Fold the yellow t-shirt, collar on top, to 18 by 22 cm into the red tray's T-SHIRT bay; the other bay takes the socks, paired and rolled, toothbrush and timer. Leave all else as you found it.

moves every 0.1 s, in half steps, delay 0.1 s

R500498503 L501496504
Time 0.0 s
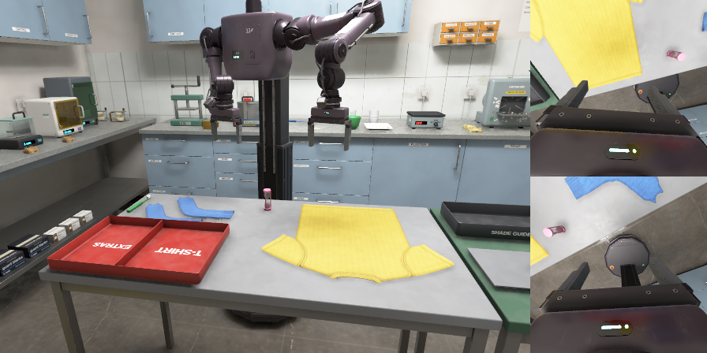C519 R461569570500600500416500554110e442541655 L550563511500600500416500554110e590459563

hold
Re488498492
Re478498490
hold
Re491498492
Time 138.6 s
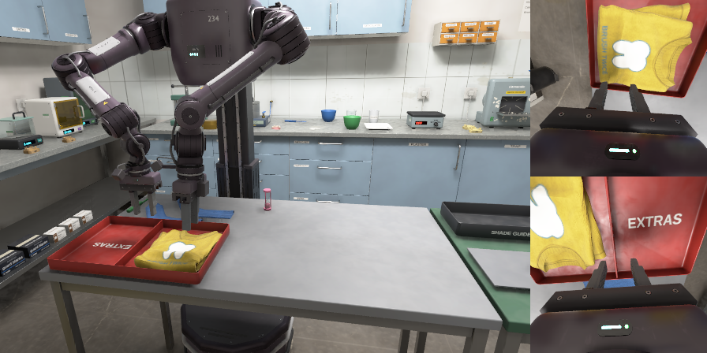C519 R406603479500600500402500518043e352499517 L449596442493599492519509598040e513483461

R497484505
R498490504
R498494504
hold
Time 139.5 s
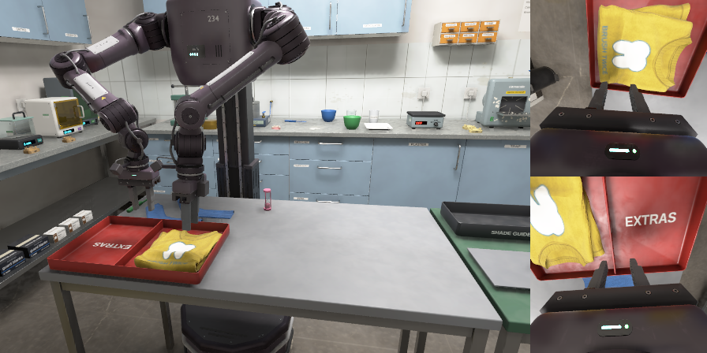C519 R406601479500600500402500519040e352499517 L449596442493599492519509598040e513483461

R517522496500500500480
R516524497e521510485
R517526496499500498493
R518526493
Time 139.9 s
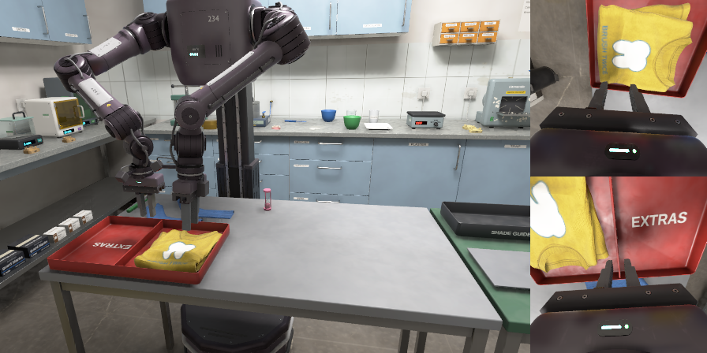C519 R409607478500600501402500519014e356501514 L449596442493599492519509598040e513483461

R517528496500500500495
R516528497
R514526498498500501494
R512522498
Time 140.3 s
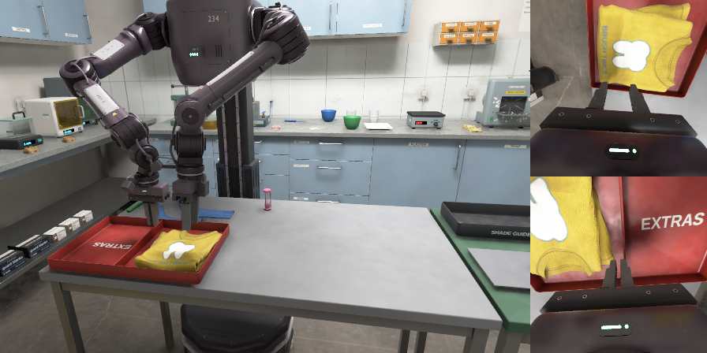C519 R413613477500600501402500518000e361505513 L449596442493599492519509598040e513483461

R507520499
R506518500
R504516502
R501514502
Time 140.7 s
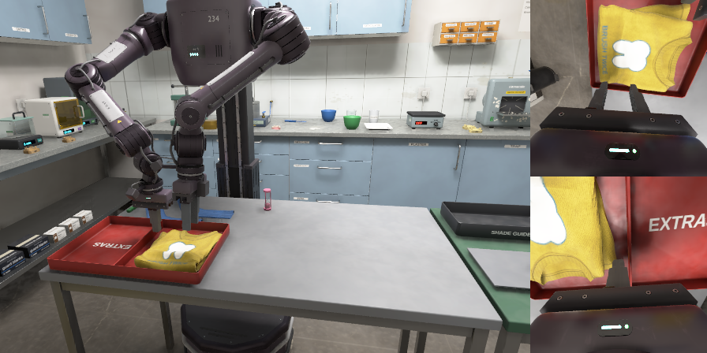C519 R414618476499600500402499519000e363507512 L449596442493599492519509598040e513483461

R501514502
R501512502
R501510502
R501508502
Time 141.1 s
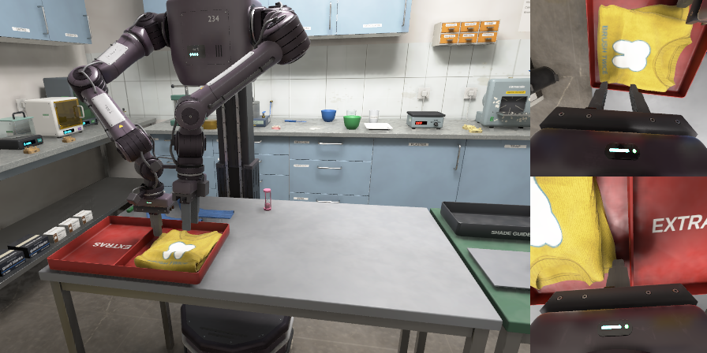C519 R414621476500600500402500519000e365509512 L449596442493599492519509598040e513483461

R501504502
R503502503
R504500502
R506498500
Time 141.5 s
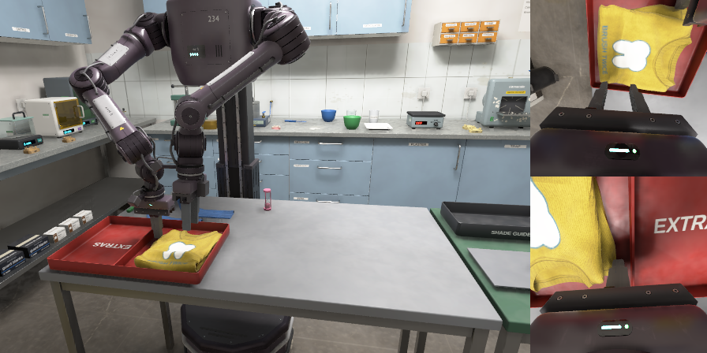C519 R415622476500600500402500519000e365510512 L449596442493599492519509598040e513483461

R507498499
R508498501
R508498501
R510500499e512498490
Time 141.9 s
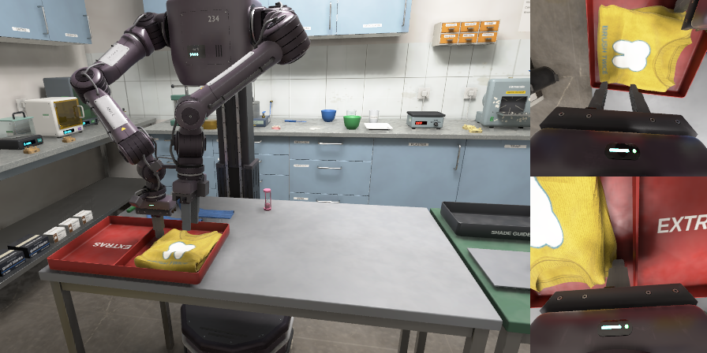C519 R416622476500600500402500519000e367510512 L449596442493599492519509598040e513483461

R510500499
R510498499
R513498500
R513498500
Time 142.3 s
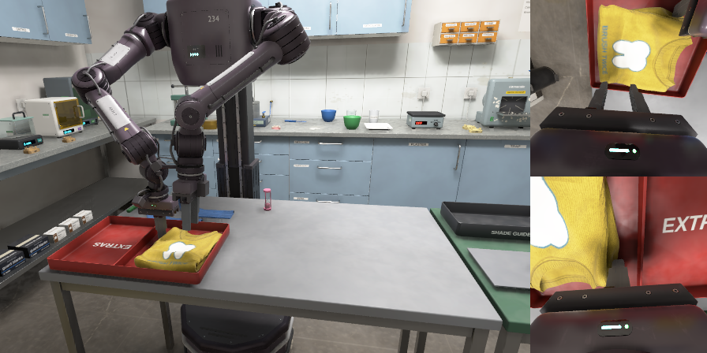C519 R418622475499600500402499519000e369510510 L449596442493599492519509598040e513483461

R511498501
R510500502
R510500499
R510498499
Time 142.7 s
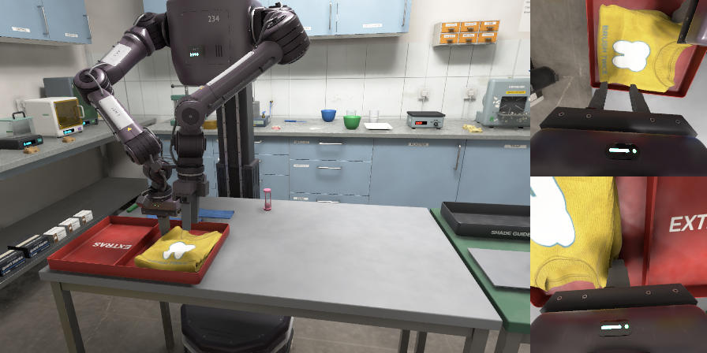C519 R421622475500600500402500519000e370511510 L449596442493599492519509598040e513483461

R508498501
R507498502
R506498500
R504500502
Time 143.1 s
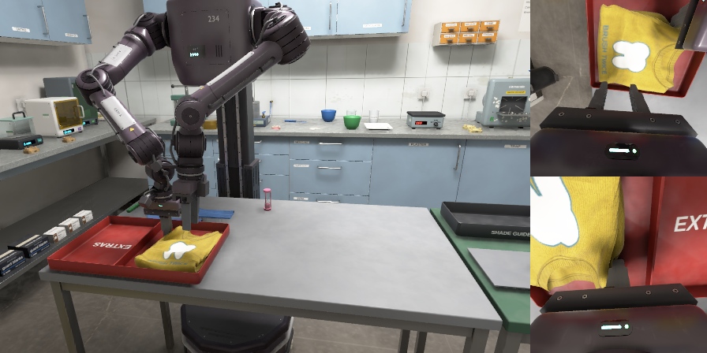C519 R423622474499600500402499519000e372511509 L449596442493599492519509598040e513483461

hold
R501498502
R501498502
hold
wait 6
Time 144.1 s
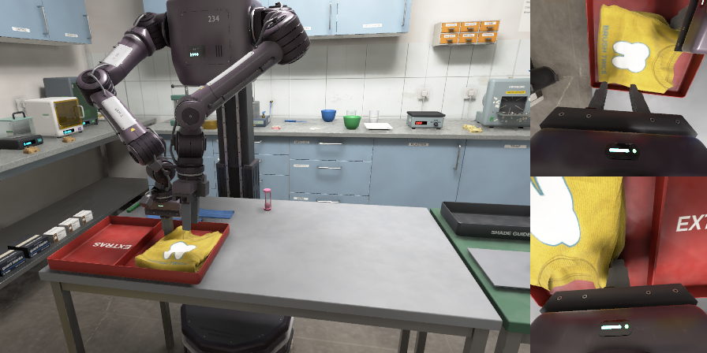C519 R423622474499600500402500519000e372511509 L449596442493599492519509598040e513483461

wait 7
R500496503
R500492503
R498488501
R498486501
R496484501
